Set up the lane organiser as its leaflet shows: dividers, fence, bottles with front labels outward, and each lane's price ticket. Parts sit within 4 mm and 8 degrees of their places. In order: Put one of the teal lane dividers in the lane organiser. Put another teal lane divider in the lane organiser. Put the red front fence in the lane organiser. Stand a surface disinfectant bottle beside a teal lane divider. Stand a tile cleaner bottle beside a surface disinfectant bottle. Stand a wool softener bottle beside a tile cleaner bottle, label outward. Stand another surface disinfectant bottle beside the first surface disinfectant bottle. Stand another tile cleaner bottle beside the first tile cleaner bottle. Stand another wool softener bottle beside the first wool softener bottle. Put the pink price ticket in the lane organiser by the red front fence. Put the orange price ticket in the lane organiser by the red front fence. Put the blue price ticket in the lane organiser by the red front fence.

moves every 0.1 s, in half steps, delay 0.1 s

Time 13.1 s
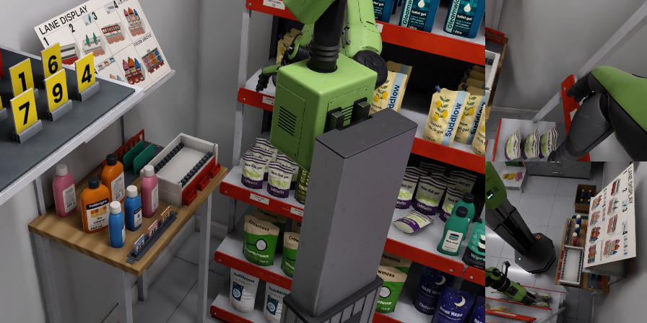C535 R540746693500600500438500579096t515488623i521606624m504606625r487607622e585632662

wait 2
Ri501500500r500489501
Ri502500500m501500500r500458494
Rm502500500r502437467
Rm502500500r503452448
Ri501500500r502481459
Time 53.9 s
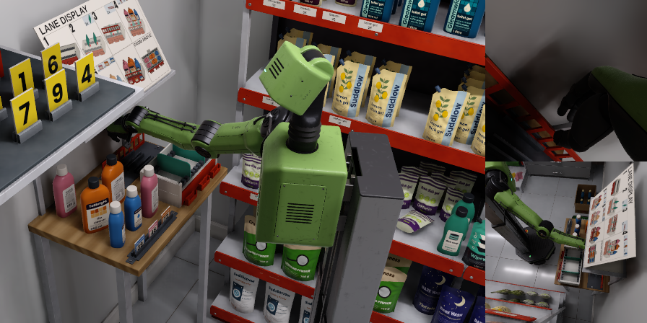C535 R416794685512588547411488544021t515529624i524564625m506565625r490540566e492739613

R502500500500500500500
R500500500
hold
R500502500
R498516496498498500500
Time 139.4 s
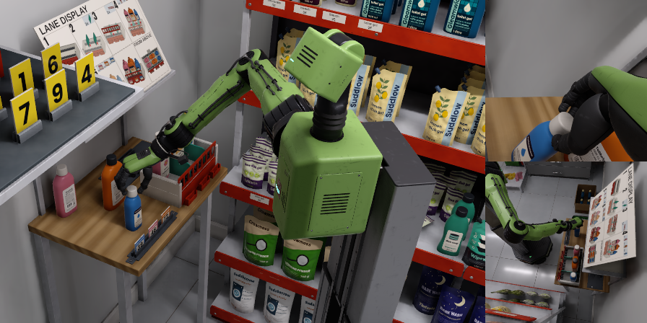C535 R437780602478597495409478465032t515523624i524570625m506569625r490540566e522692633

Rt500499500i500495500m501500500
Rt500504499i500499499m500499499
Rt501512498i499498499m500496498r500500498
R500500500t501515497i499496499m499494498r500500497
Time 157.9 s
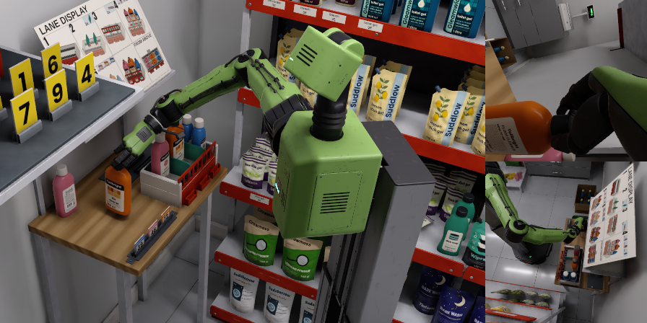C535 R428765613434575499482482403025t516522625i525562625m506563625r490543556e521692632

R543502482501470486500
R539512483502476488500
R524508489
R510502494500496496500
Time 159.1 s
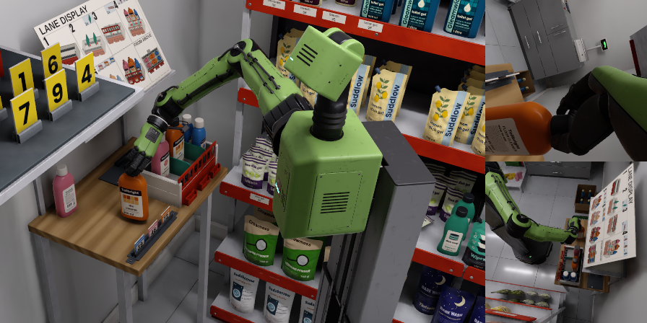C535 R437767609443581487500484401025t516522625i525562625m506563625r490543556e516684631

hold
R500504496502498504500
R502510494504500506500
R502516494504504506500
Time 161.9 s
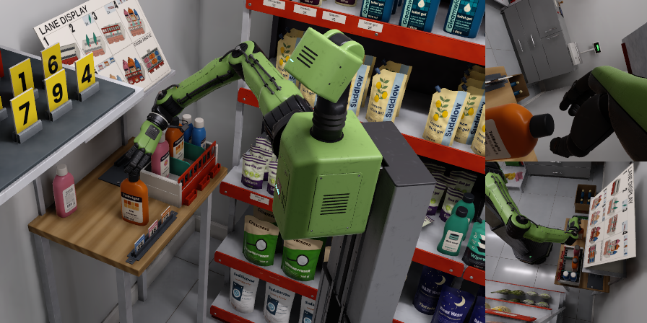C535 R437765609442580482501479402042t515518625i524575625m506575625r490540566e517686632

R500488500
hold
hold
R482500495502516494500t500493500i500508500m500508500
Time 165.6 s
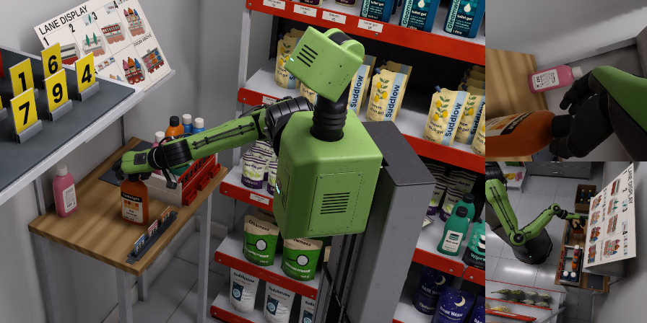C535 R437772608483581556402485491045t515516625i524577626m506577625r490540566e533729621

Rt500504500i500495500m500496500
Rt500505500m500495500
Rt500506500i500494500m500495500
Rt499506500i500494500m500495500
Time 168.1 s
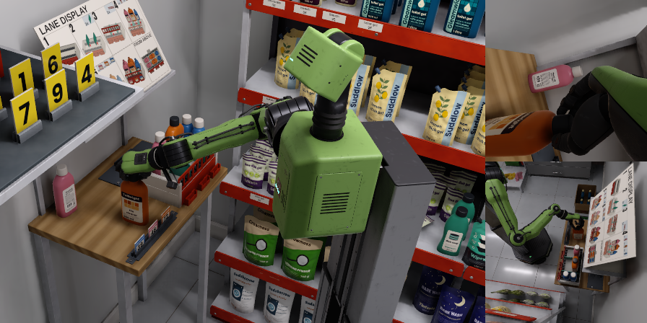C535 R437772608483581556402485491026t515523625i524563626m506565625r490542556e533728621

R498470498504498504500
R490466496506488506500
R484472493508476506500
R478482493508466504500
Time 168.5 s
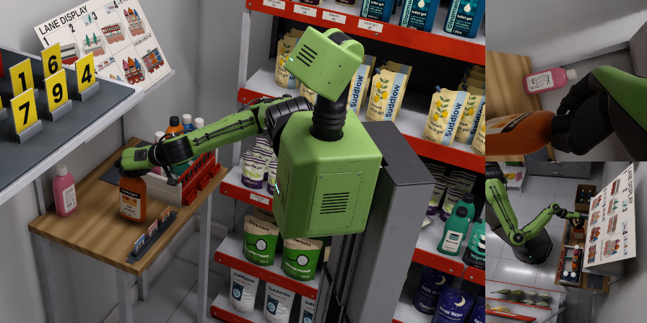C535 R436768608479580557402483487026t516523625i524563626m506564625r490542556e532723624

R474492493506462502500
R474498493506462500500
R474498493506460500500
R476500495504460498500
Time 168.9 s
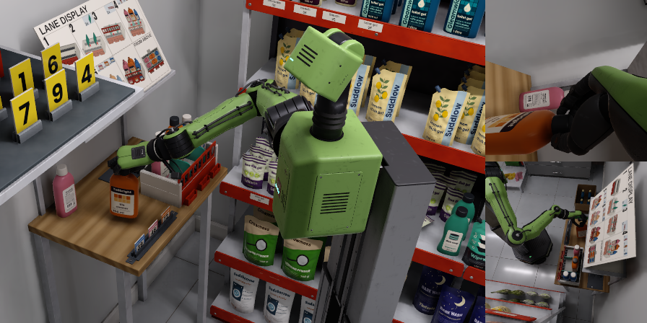C535 R431766607463576553409482462026t516523625i524563626m506564625r490542556e530711629

R480500495504460498500
R482500497504460496500
R484500497502460496500
R488500500502462496500t499518495i498489496m500492497r499501499
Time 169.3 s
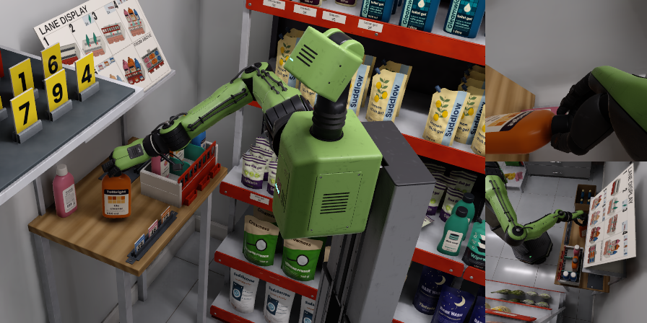C535 R426767606450575543424486437026t516523625i524563626m506564625r490542556e525700632

R492500500500462496500
R496496502498460496500
R500494506498460496500
R506492508496460496500
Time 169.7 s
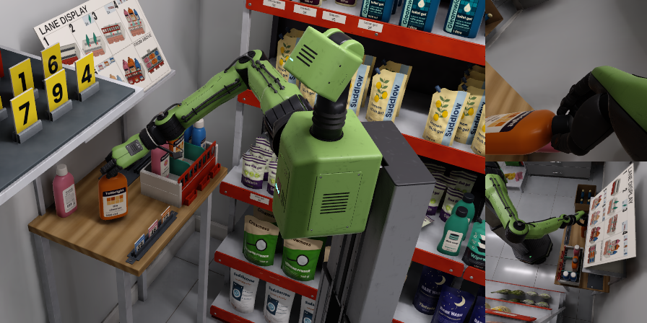C535 R423767605442577527445487418026t516523625i524563626m506564625r489543556e521692632

R512490510496460496500
R518486511494462498500
R522480513492462498500
R529476517490462498500
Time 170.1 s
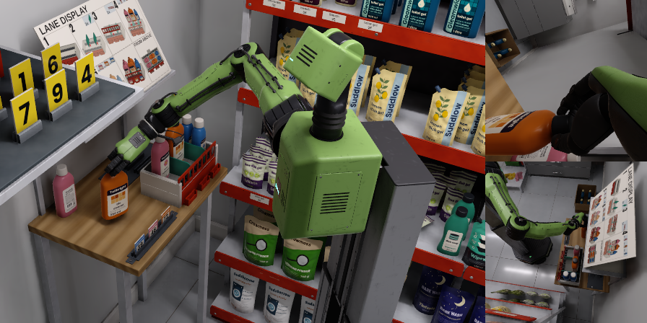C535 R425766607439578510467487407026t515523625i524563626m506564625r489543556e518687632

R535472521490460498500
R541468526490462500500
R547464528488462500500
R555460534488462500500
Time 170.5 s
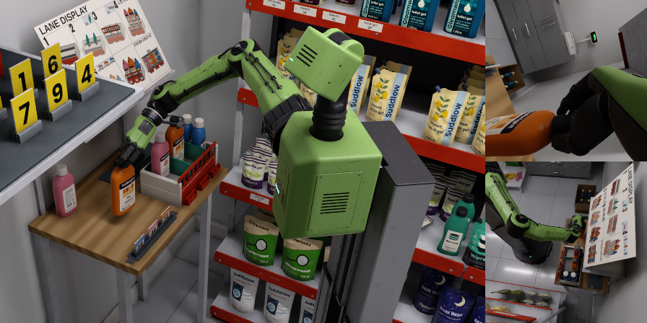C535 R431761610440579488494480402026t515523624i524563626m506564625r489543556e516684632

R563452540488462500500
R568446549488464498500
R572442557488468494500
R574444565490474490500
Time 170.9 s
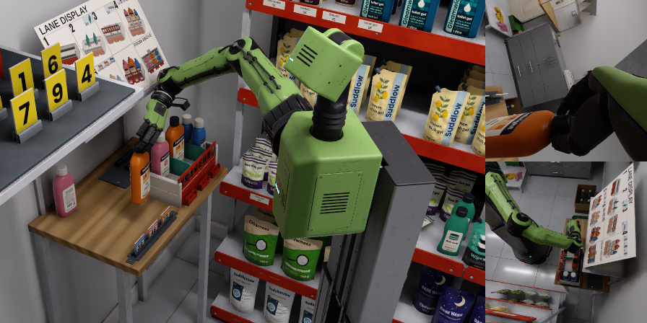C535 R443752617446577465520472406026t515523624i524563626m506564626r489543556e515683631

R573448571494482488500
R569458579501494486500
R563468584505506486500
R557478590508518490500
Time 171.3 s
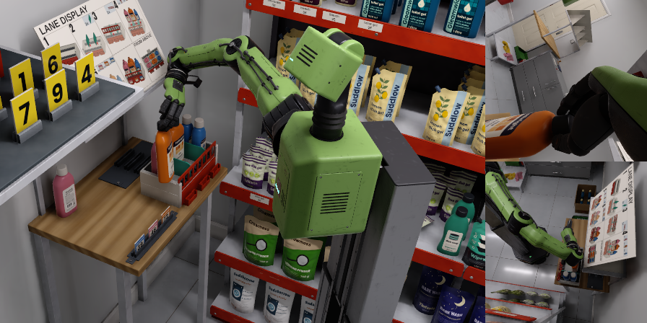C535 R460741634459578454532465412026t514523624i524562626m506564626r489543556e513682631

R553486592512528496500
R547494586516530503500
R541500576518528507500
R530508561516524511500
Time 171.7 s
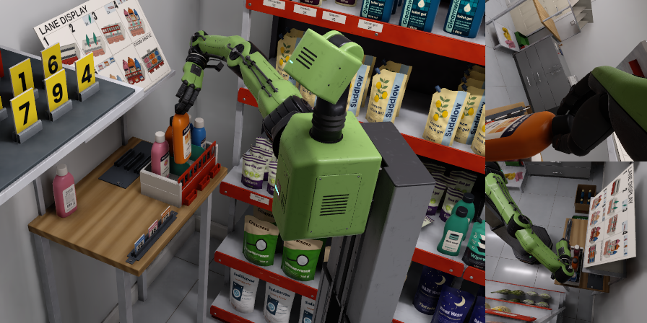C535 R469738651455582465518470406026t514523624i524562626m506564626r489543555e517686632

R518514547514518513500
R507508526510510508500
hold
hold
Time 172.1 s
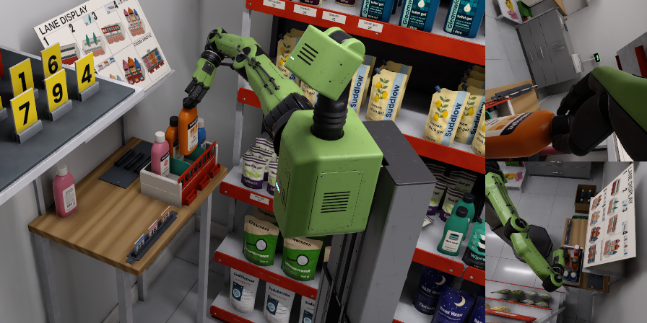C535 R474740663445581481505481402026t514523624i524562626m506564626r489543555e521689632

hold
R502496498
hold
hold
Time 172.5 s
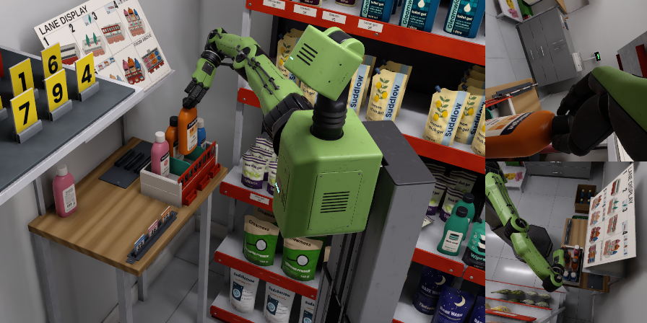C535 R474740664445581483504482402026t514523624i524562626m506564626r489543555e521689632

Rt502519495m500492496
hold
R502494498
hold
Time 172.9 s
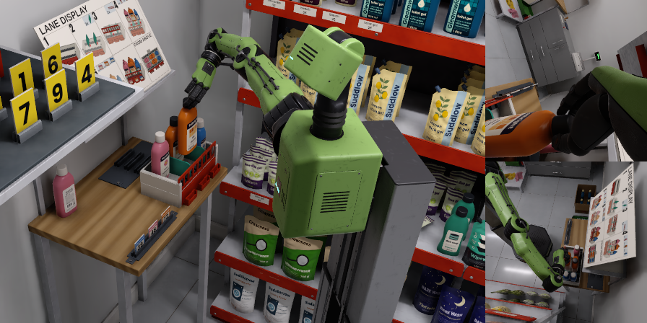C535 R474740664445581483504482402026t515523624i524563626m506564625r489543555e521689632

hold
hold
R500512496502498498500
R500528494504498498500
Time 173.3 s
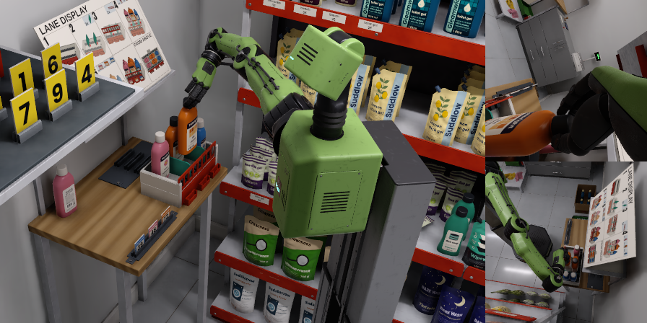C535 R474740664445581482505482402026t515523624i524563626m506564625r489543555e521689632

R502536494
R502534496502502500500
R502534496502502500500
R502534496504502500500
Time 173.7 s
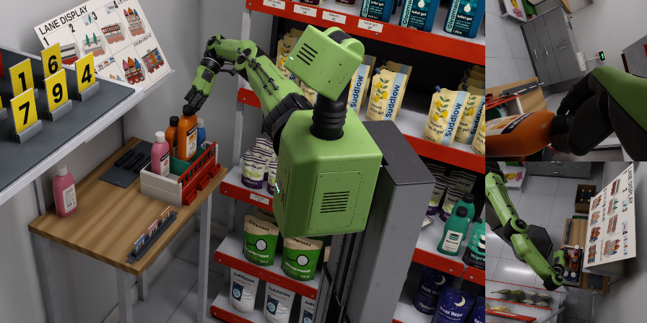C535 R474747663445582484505484401026t516523624i524563626m506564625r489543555e522690633

R504534496
R502530496502502502500
R502518498
R500502498500502500500
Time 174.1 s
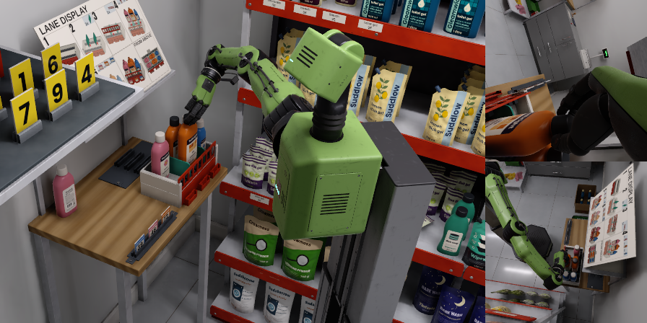C535 R475755662445582486503486401026t516523624i524563626m506564625r489543556e524693633

R502496498
hold
R500496498502500500500
R500498500t499519495i499490497m500493497
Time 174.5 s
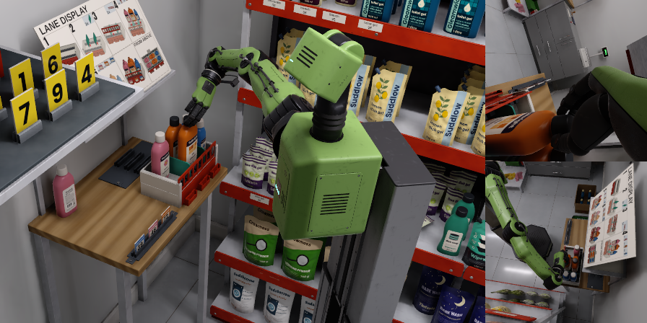C535 R475755662445582486503486401026t516523624i524563626m506564625r489543555e524693633

hold
hold
R502506500502500502500
R500514498504500502500
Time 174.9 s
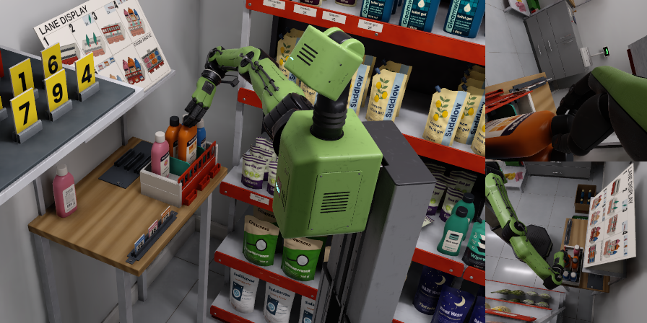C535 R475755662445582487502486401026t515523624i525562626m507564625r489543555e524692633

R502520498
R502518498502502500500
R502510498
hold
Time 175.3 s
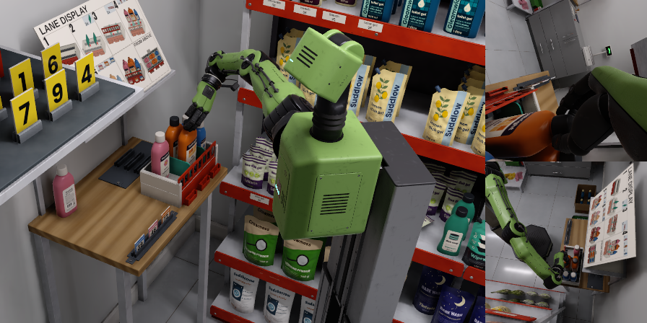C535 R475760662444582489502488401026t515523624i525562626m507564625r489543555e525694633

Rt502519495
hold
hold
R500494500
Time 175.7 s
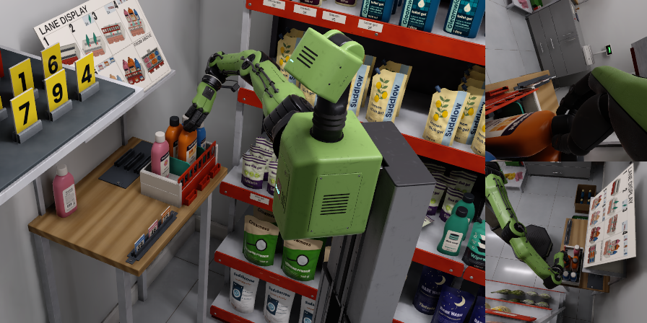C535 R475760662444582489502488401026t515523624i525562626m507564625r489543555e525694633

R500488500
R500486500498500500500
R502488498496502498500
hold
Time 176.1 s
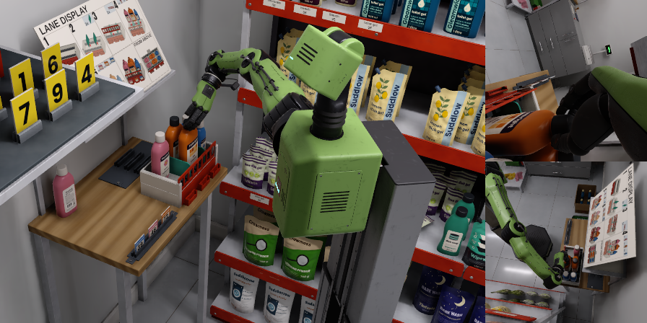C535 R475759662444582489502488401026t516523624i525563626m507564625r489543555e525693633

hold
R500496498
hold
hold
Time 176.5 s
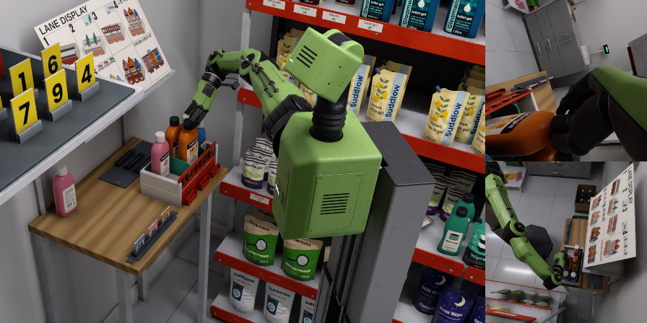C535 R475758662445583488501486401026t516523624i525563626m507564625r489543555e525694633

hold
hold
R500500498502500502500
R500504498502500504500
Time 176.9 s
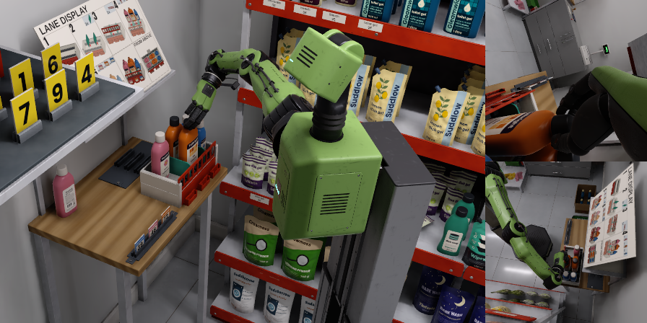C535 R475758662445583488501486401026t516523624i525563626m507564625r489543556e525693633

R502508498
R502506498502502502500
R502504498
hold
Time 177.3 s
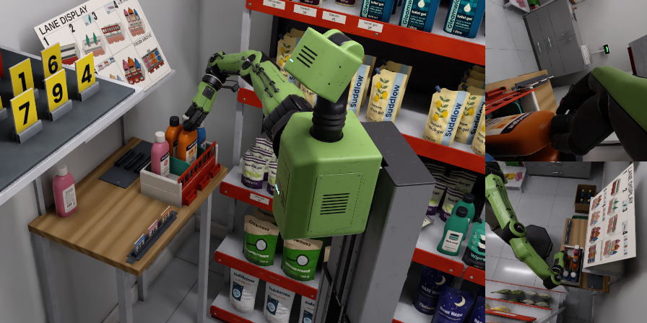C535 R475759662443582489501487401026t516523624i525563626m507564625r489543555e526694633

hold
hold
Rt500510498i499495498m500496499
Rt501500500i500499500m500499500
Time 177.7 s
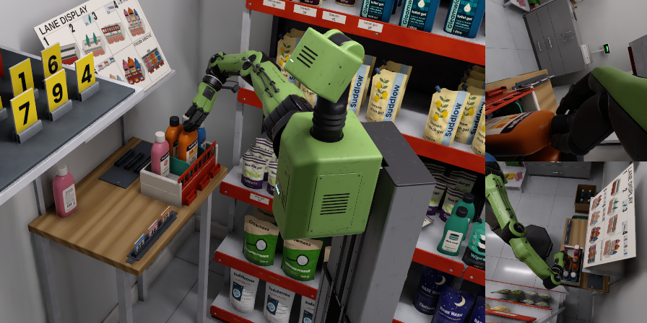C535 R475760662443581489501487401026t516523624i525563626m507564625r489543556e526694633

Rt500499500i500502500m500502500
R500500498t500498500i500503500m500503500
Rt500497500i500504500m500504500
Rt500494500i500511500m500508500r500499502
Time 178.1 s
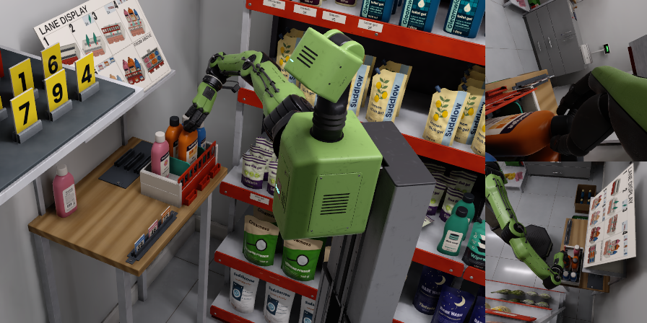C535 R475760662443581489501487401030t516520625i525565626m507566625r489543555e526694633

Rt499495500m500507500r500499505
Rt499499500i499506500
Rt499503500r501499505
Rr501499505
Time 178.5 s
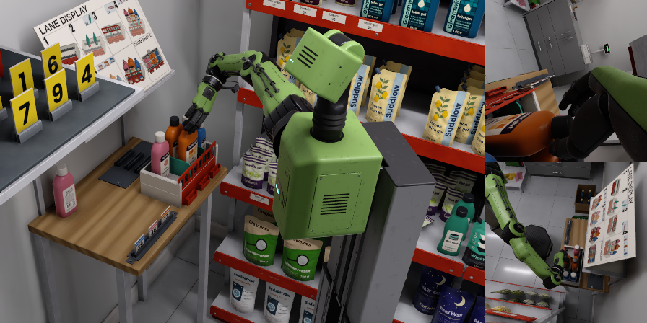C535 R475760662443582489501487401045t515515625i525575626m507574625r489542560e526694633

R502490500498500500500r500499504
R504478500496498498500t500501500r500499503
R504466502496496498500
R506462502496496500500
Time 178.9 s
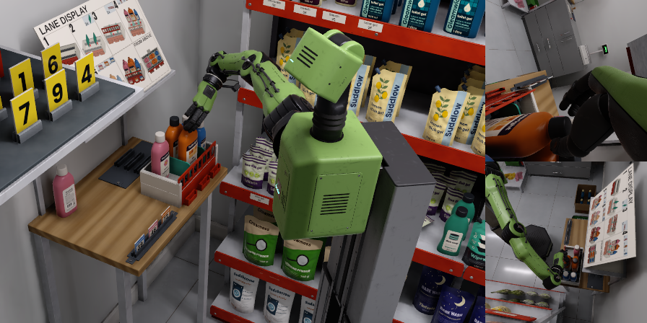C535 R475758662444582488501486401042t515518625i524575626m507574625r490541565e525694633

R506464502496496500500
R506468500496496498500
R504476498
R502488498498498500500
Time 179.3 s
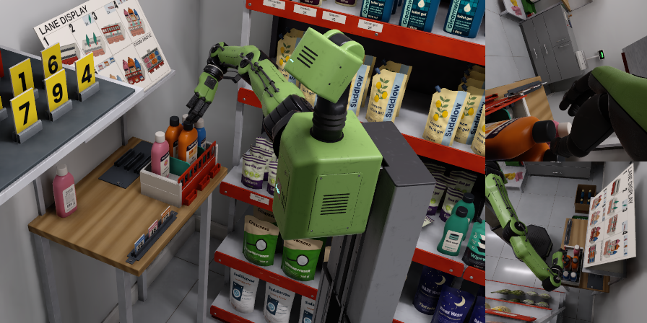C535 R476751663445582484504483402042t515518625i524575626m507574625r490540566e524693633

hold
hold
hold
hold
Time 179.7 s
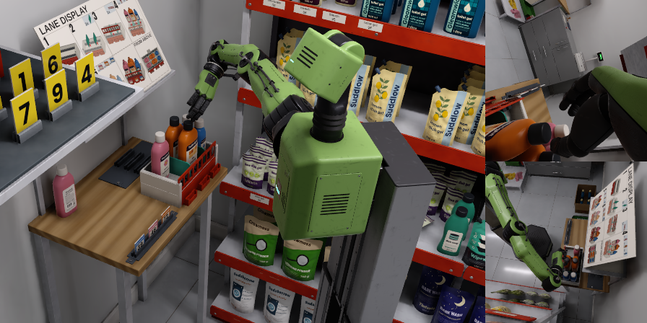C535 R477749663445582482505482402042t515518625i524575626m507574625r490540566e523692633

R477496485500496502500t500497500i500503500m500504500
R449492468498492506500t500491500i500509500m500510500
R426494453498490508500
R416500441498492508500
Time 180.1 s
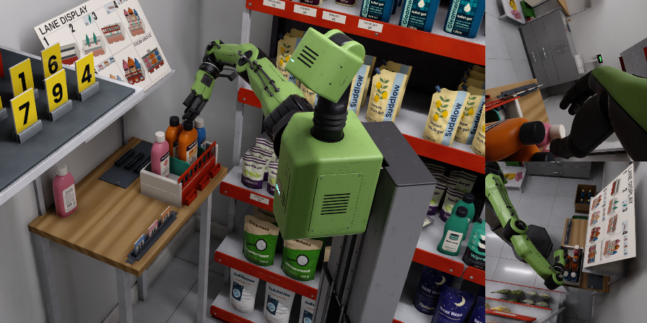C535 R472748660444580480508481402049t515515625i524579626m507579625r490540566e522691633

R414508435498496510500
R417514431498500512500
R419520429497506514500
R419524429497512516500
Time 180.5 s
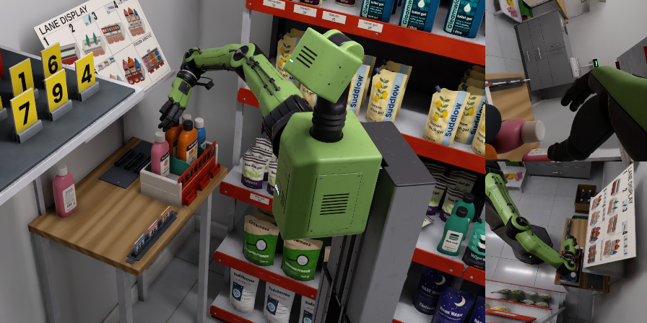C535 R456749648440577477513480403059t515510625i524584626m507584625r490540566e518688632

R419528429495518518500
R419528429495524518500
R416528435497532522500
R416528439497538526500
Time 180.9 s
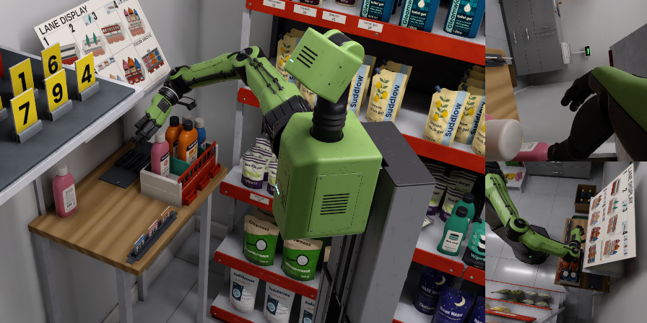C535 R438754633431569481506479402060t515509625i524584626m507584625r490540566e520691632

R418526445497544530500
R420520451497548530500
R422516457497550528500
R423514461497552526500
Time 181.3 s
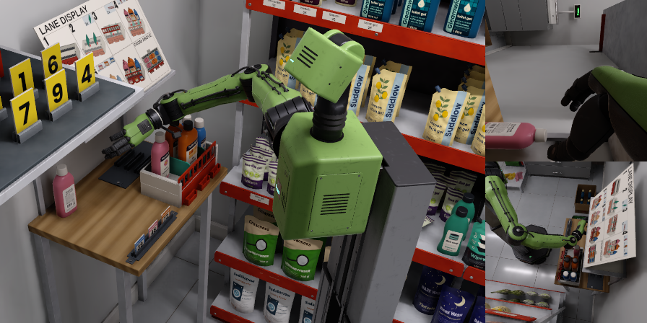C535 R419759621415553505479475405060t515509625i524584626m507584625r490540566e526705631

R425512465497556520500
R427510467496556512500
R429506469496556504500
R429506471494554494500
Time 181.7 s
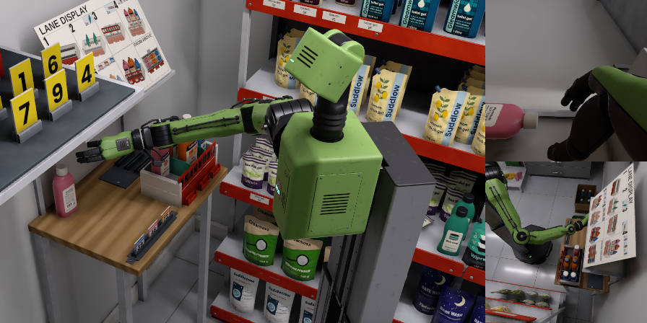C535 R403761615417542537449468420060t515509625i524584626m507584625r490540566e525728621

R431508473495552484500
R437510478493546478500
R451514484493534476500
R466516493493522480500
